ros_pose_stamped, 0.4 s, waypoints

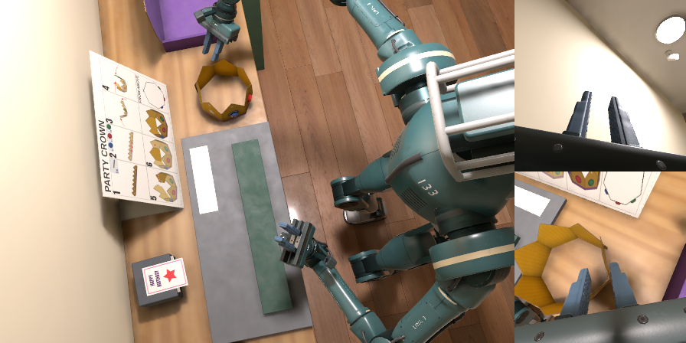R 518 -532 137, 46 35 -82, 61 -80 0, 26. L 431 67 279, 38 -20 91, -51 -86 2, 24. Base. Camera 474 257 1379, -1 -30 -95, -98 20 -5
right_pose: {position: {x: 0.5184, y: -0.5318, z: 0.1373}, orientation: {x: -0.904, y: -0.306, z: -0.284, w: 0.095}}
right_gripper: {position: 0.0265}
left_pose: {position: {x: 0.4307, y: 0.0672, z: 0.2788}, orientation: {x: 0.213, y: -0.047, z: 0.940, w: 0.262}}
left_gripper: {position: 0.0235}
base: {forward: 0.0000, left: 0.0000, turn_left: 0.000}

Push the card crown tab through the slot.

right_pose: {position: {x: 0.4615, y: -0.5359, z: 0.1900}, orientation: {x: -0.904, y: -0.306, z: -0.284, w: 0.095}}
left_pose: {position: {x: 0.4306, y: 0.0673, z: 0.2789}, orientation: {x: 0.213, y: -0.047, z: 0.940, w: 0.262}}
base: {forward: 0.0001, left: 0.0000, turn_left: 0.000}
